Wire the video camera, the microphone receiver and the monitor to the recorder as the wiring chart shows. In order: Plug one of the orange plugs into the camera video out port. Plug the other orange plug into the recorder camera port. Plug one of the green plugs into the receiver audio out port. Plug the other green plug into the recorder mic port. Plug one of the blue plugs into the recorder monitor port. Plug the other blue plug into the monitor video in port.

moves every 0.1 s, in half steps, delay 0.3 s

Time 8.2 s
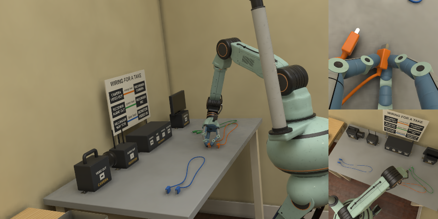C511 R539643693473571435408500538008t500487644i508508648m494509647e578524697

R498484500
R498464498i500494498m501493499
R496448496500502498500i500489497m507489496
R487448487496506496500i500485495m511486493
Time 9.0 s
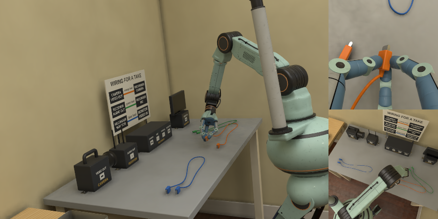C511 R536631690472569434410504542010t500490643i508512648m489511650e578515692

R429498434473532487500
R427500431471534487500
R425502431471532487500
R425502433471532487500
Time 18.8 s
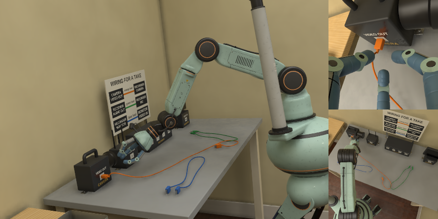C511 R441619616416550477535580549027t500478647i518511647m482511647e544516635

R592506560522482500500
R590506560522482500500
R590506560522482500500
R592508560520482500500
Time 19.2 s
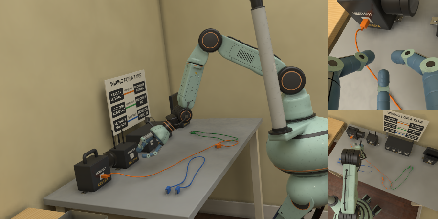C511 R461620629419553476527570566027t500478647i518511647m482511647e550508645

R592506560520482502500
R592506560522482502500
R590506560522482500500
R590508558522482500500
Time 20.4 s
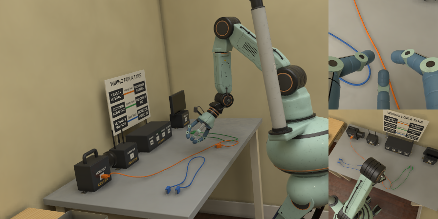C511 R522624668428565476493527596027t500478647i518511647m482511647e578498676

R590508558522484502500
R586508556520484502500
R569518546516486500500
R547528532512492499500
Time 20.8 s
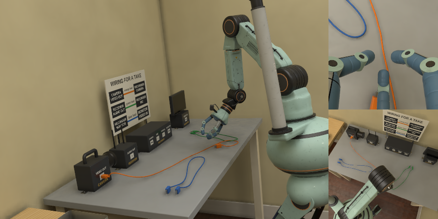C511 R541626681430568478480511597027t500478647i518511647m482511647e591498685

R524530516506496497500
R507526505
R500516500
hold
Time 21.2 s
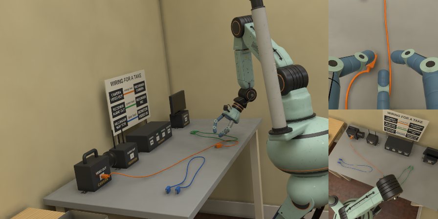C511 R555630689431570480472500596027t500478647i518511647m482511647e597502691

hold
Rt500488500i492495500m508495500
Ri493496501m507495501
Ri493496500m508495500
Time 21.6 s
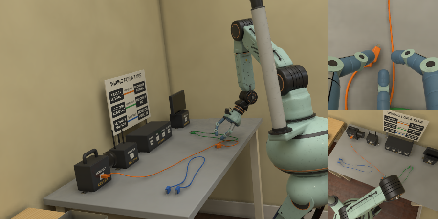C511 R555633689432570479471500596027t500478647i518511647m482511647e597503693

Ri493496499m506496499
Ri495497499
hold
hold
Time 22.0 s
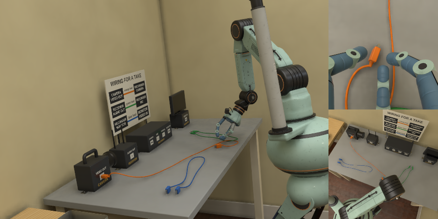C511 R555633689432570480471500596022t500466647i510506647m491505647e597503693

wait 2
R494512501500498500500
R488524501500494500500
R488528503
R490530501502498500500
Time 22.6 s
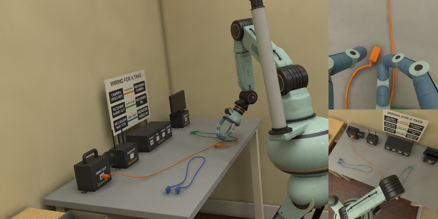C511 R555633689432570479471500596018t500466647i507504647m492504647e596504693

R492530499502498500500
R496528498
R498520500
R498510500
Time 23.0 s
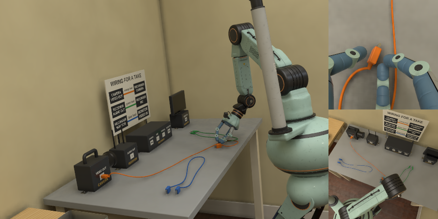C511 R552640690433571478468500595018t500466647i507504647m492504647e593510697

R500504500
Rm499501501
Rm498502502
Rm496502502
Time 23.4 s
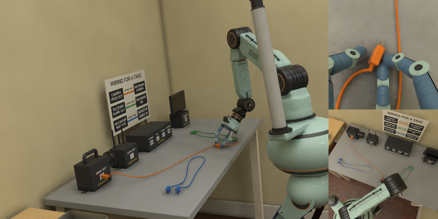C511 R552643690433571478468499595017t500466647i508504647m494503646e592513698

Rt500510500m495503503
Rt500512502m493503503
Rt500521494m492503503
Rt500523491m491503503
Rt500524488m490504503
Rt500522488i498497498m489501503
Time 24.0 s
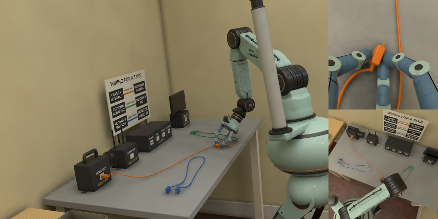C511 R552643690433571478468499595009t500479647i508504647m494504646e592513698

R498504502t500522487i497492497m488497503
Rt500522487i496485495m488491503
Ri495482494m490490503
Ri493481492m493488502
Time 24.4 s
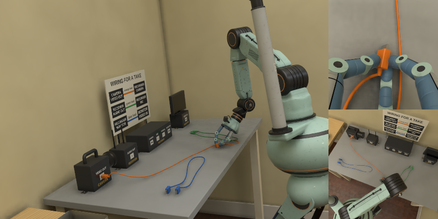C511 R552643689433571478468499595009t500488643i508510648m494510647e592513698

Ri492481492m494487502
hold
hold
hold
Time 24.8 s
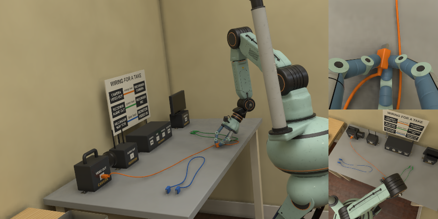C511 R552643690433571478468499595008t500487644i508509648m495509648e592513698

R496494500
R496482500
R496462500498500500500i499494498m498495498
R492448501494502501500i499489496m495494498
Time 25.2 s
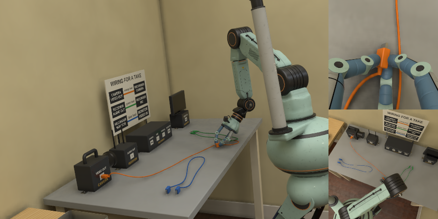C511 R552642690433571478468499595008t500487644i508509648m493509650e592512698

R480448504488508499500i498484494m492491498
R467458507480512498500i494481493m495487497
R449472513470516499500i491480491m501486495
R435484516460522498500m504487495
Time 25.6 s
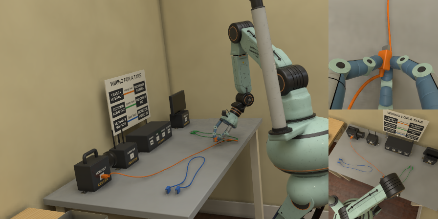C511 R550633690432570476471504596011t500491643i508513648m488512650e594504692

R427494517456526498500
R423496517452528499500
R423498517452530499500
R421498518452530499500
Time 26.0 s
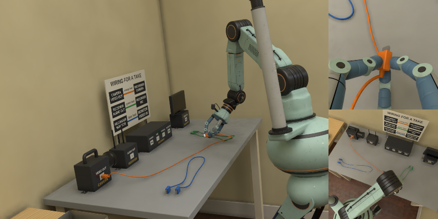C511 R536628693429563468486531594011t500491643i507512647m487511649e589506691

R421498516452530499500
R423498517451530497500
R423498517452530499500
R421498518452530499500
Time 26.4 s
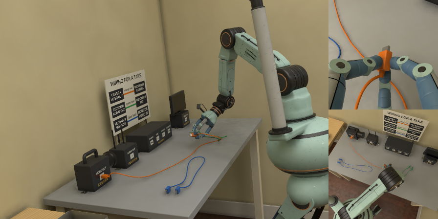C511 R519627696423552463505564577011t500491643i507512647m487511649e581514693

R423498517452530499500
R421500518452530499500
R427504515458528498500
R433508516464524497500
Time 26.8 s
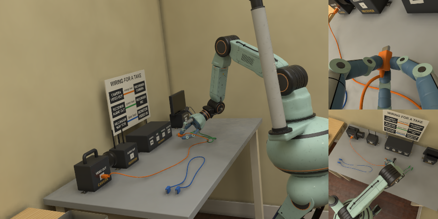C511 R501626700416539463520587545011t500491643i507512647m487511649e574523694

R439514516472520499500
R447522517480516500500
R457528516488510501500
R467530517
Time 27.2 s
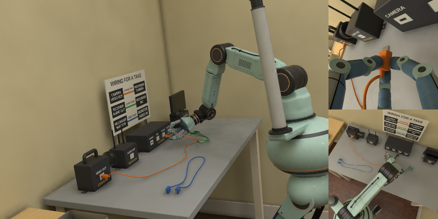C511 R486627703411531467527595515011t500491643i507512647m487511649e568532693

R477526512
R487516507
R494508503
hold
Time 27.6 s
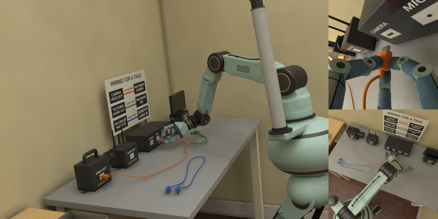C511 R478633707410529469527596509011t500491643i507512647m487511649e564541693

hold
hold
R496500500502502500500
R492502501504504500500
R484502500506508501500
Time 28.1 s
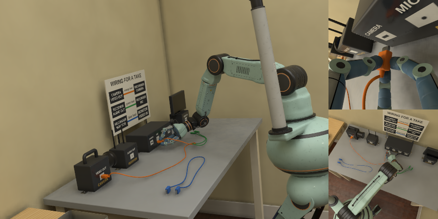C511 R478634707409529469527596509011t500491643i507512647m487511649e564542693

R480502498510510503500
R484504498508510501500
R490502499506506501500
R490500499
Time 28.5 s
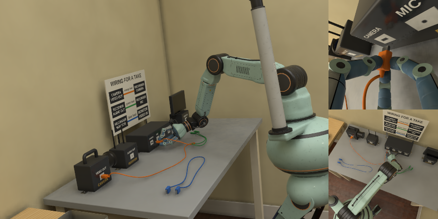C511 R475634707408529474527596512011t500491643i507512647m487511649e562541691

R488502497500502500500
R488502497
R491500495
R492498497
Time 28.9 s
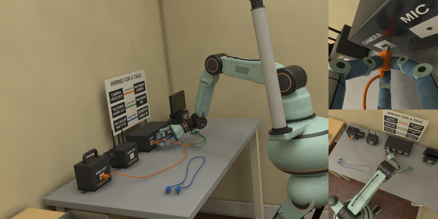C511 R472635707407529479527595514011t500491643i507512647m487511649e560542690

R492500497
hold
R494502501
R493502507
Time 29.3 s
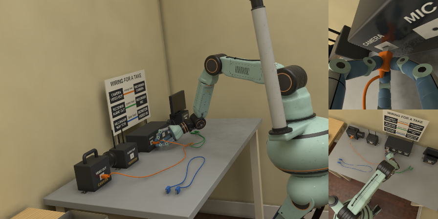C511 R471635706407529479527595514011t500491642i506513647m486511649e560542689

R493502509
R493502507
hold
hold
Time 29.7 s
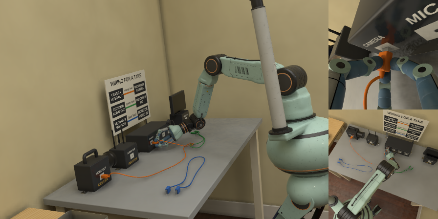C511 R470635706407529479527595514011t500491642i506513647m486511649e560542690

R491500507
R489500507
R487500507
R483500510
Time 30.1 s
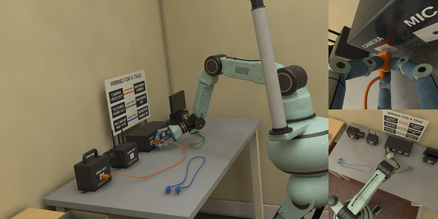C511 R470635707407529479527595514011t500491642i506513647m486511649e560542690

R481500510
R481502510
R483502510
hold
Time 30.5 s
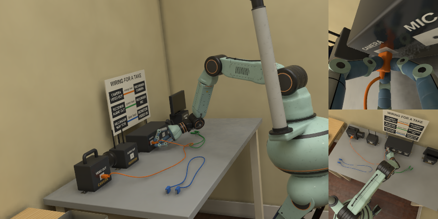C511 R469635707407529479527595514011t500492642i505513647m486511649e559543689

hold
hold
R490502505
R494502501
R500502498
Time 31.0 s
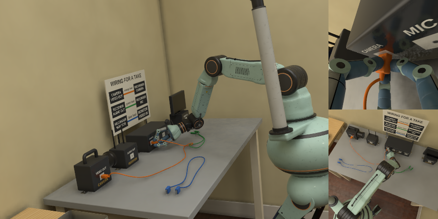C511 R468635708407529479527595514011t500492641i504514646m485511649e559543689

R504502498
R502502498
R502502498
hold
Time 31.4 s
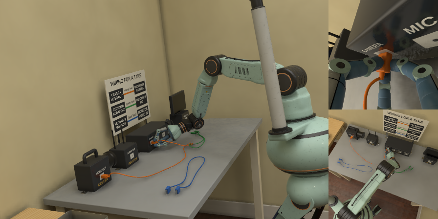C511 R469635707407529479527595514011t500492642i505513647m486511649e559542689

hold
Rt500488500i507504499m499500500
Rt500490498m499500500
Rt500491497i507505499
Rt500495500i508506501m500501500
Rt500501502i503502501m501500500
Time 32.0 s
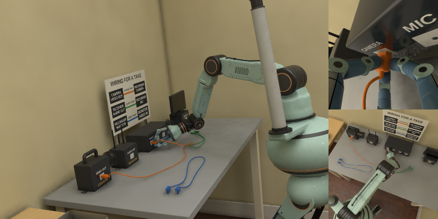C511 R469635707407529479527595514018t500484641i509515646m486511649e559543689

Rt500503502
Rt500504501i499499501
Rm500499500
hold
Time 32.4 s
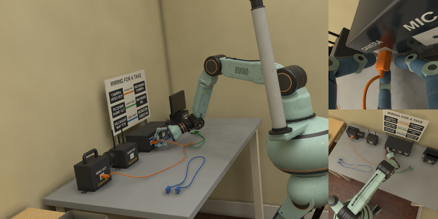C511 R469635707407529479527595514024t500482642i514519646m486512649e559543689

hold
Ri499500500m501498499
hold
R500500500502500500500m501497499
R504498502508500497500m501497499
R509496505513498493500m502498499
R515496511525498488500
R520496516536500482500m503499500
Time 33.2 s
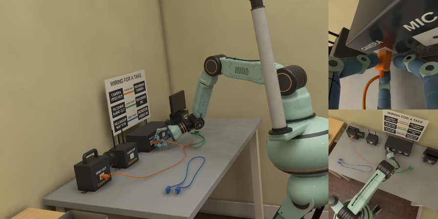C511 R469635707407530480527595516021t500484642i513518647m485511649e560542689

R522490516544500478500
R523484514546500476500m500501500
R523474512548500475500t500498502i502497500m497501499
R523464508548500475500t500495503i504495500m496501499
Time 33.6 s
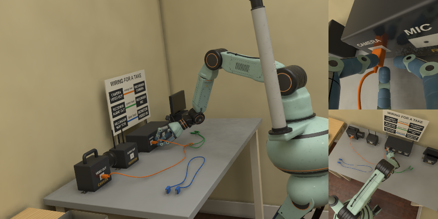C511 R473634711412546489538584539020t500484642i513518647m488510649e561531687

R525454508544502478500t500495504i504494500m496500499
R529450507538504480500t500496503i503496500m497500499
R535458513527510483500
R542468522513520489500t500499500m498500499
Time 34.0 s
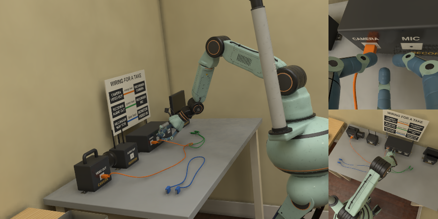C511 R479627713421560509551557564024t500480645i516513647m484511648e564515679

R549482533498528496500t500499500
R559496545486534501500i501499500
R563508550476540506500
R565512554473544509500
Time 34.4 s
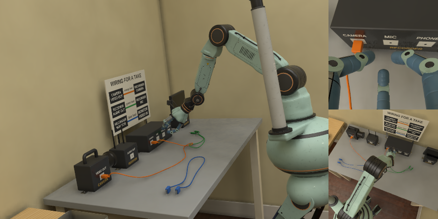C511 R489620719429565526564546561026t500478646i517511647m482510646e568505674

R567512554473544511500
R568512556471544511500
R565512554471542511500
R568514556471544509500
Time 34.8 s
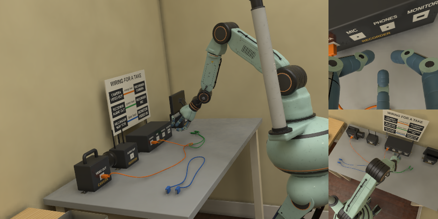C511 R504622730434566535575560529027t500477647i518510647m482510646e574505679

R567514554473544509500
R565512554473542511500
R565512554473542511500
R561516550475540508500
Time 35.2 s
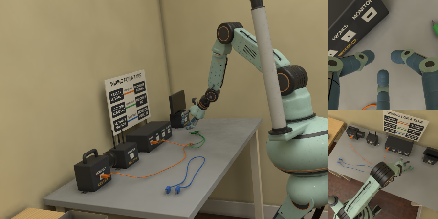C511 R519625743441570540573568490027t500477647i518510647m482510646e579505684

R548524538480530506500
R530532523486520503500
R513528513
R504522504
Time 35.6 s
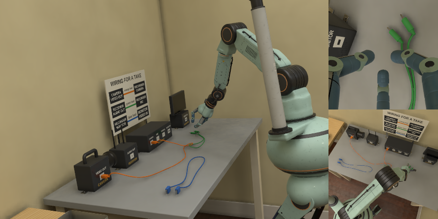C511 R532629753447574542560568458027t500477647i518510647m482510646e585508690

R500512500
hold
hold
hold
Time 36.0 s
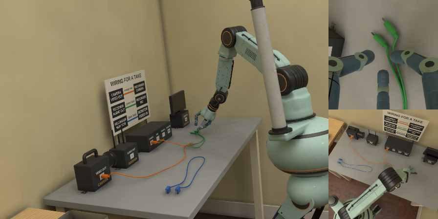C511 R534634755448574542558567453027t500477647i518510647m482510646e584511693

Rt500514498
Rt500522490
Rt500527482
Rt500525479
Rt500519481
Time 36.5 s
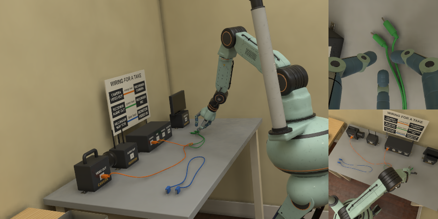C511 R534634755448574542558567454018t500490643i518510647m482510646e584511693

Rt500515484
Rt500513486
Rt500509484
Rt500505490
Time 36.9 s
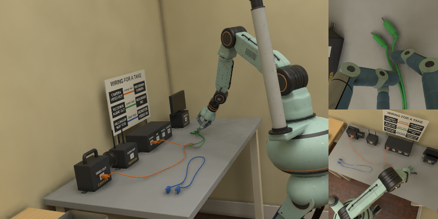C511 R534634755448574542558567454025t500519618i518510647m482510646e584511693

hold
Rt500500496
hold
R502498502500502500500t500499496
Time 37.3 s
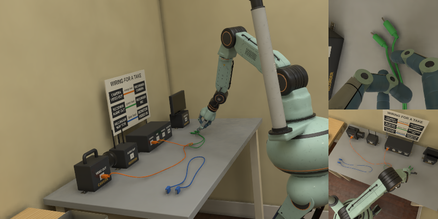C511 R534634755448574542558567454031t500528603i518510647m482510646e584511693

R511486513498512502500
R520474522498522502500
R522484524500522500500
R518502518500518500500
R511516511500510500500
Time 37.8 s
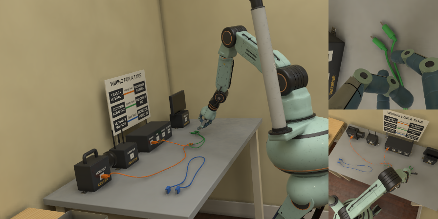C511 R536631757451574546553567448030t500527599i518510647m482510646e585509692

R504518504t500501501
R500510500
Rt500501502
R500502500t500501502
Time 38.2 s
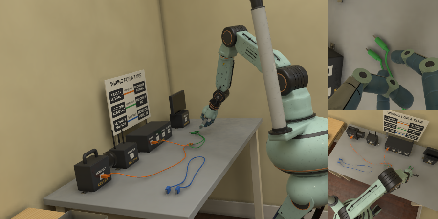C511 R539633760455574550549567444030t500527599i518510647m482510646e585511693

Rt500500502
hold
hold
R494502505
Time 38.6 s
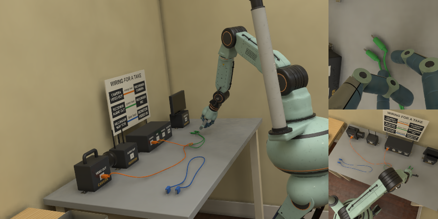C511 R539634760455574550549567444031t500528602i518510647m482510646e585511693

R489506511
R484512520
R478518526
R478522524
R480524520502500498500
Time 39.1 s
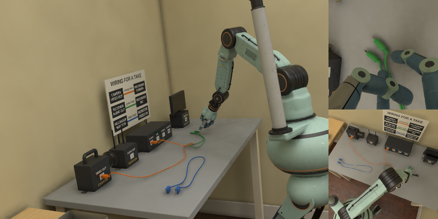C511 R537635762455574550549567444031t500528602i518510647m482510646e584513694

R487524513
R495524507
R498518502
R498512500i500501500
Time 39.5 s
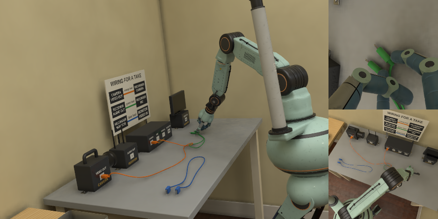C511 R533640767456574550549567445031t500528602i518510647m482510646e581520697

Ri501504500m500503501
Ri502507501m499506503
R500508500i502511502m498508504
Ri502513503m498510504
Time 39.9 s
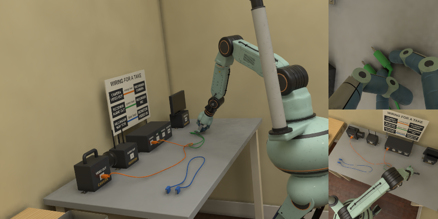C511 R532642767456574551549567445028t500528602i517507646m483508645e581522697

Ri502514503m495513504
Ri503515503m494514503
hold
Ri493495501m507495501
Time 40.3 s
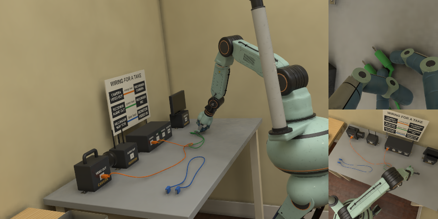C511 R532642767455574551549567445029t500528602i518510646m484509647e581521697

Ri489492496m513491494
Ri490494496m513493493
Ri496500498m506499496
Ri496503500m505501498
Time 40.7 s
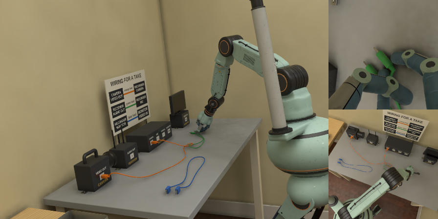C511 R533642767456574551549567445025t500528602i515508647m485507647e581522697

Ri496502500m506499498
Rt500500498i496501500m506498498
hold
hold
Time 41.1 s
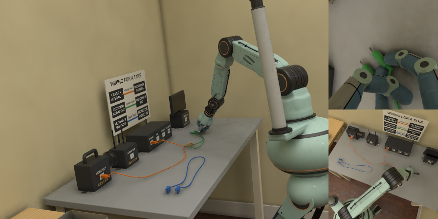C511 R532643767456574550549567445019t500528602i513504645m489504644e580522697

hold
Ri484495491m516494491
Rt500500501
Rm515496491
